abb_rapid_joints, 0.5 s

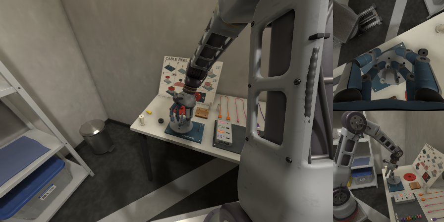R joints 4 23 115 19 57 -50, 741 39 101, -19 29 -94, 83 55 0, 31, tips 18 -23 146, 18 23 146, -18 13 148, -18 -13 148. Torso joints 331. Base. Head -10 39. Camera 322 175 514, 77 -14 -63, -17 -98 0
MoveAbsJ [4.0,22.6,114.8,19.1,56.8,-50.0], vmax, fine, tool0;
g_MoveTo 30.5;
Set_thumb [18.4,-23.5,146.2];
Set_index [18.4,23.1,146.4];
Set_middle [-18.4,12.7,147.8];
Set_ring [-18.4,-13.2,147.7];
Set_torso [330.7];
Set_base [0.0,0.0,0.0];
Set_head [-10.0,38.8];

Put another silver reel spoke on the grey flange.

MoveAbsJ [3.4,23.4,115.9,19.7,54.9,-50.2], vmax, fine, tool0;
g_MoveTo 30.8;
Set_thumb [18.4,-23.6,146.3];
Set_index [18.4,22.7,145.9];
Set_middle [-18.4,-12.6,135.3];
Set_ring [-18.4,9.3,136.9];
Set_base [-0.2,0.0,0.0];
